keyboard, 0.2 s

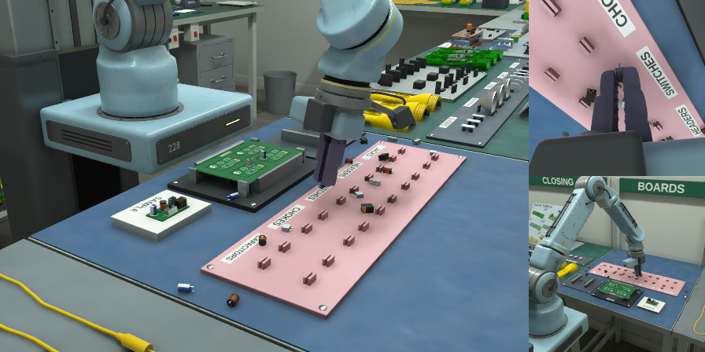R 81 275 669, -17 98 -11, -53 0 85, 6. Base. Camera 319, 0 38 92, 100 0 0

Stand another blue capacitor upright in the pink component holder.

> d2 r1 i7 q5 l10 x6
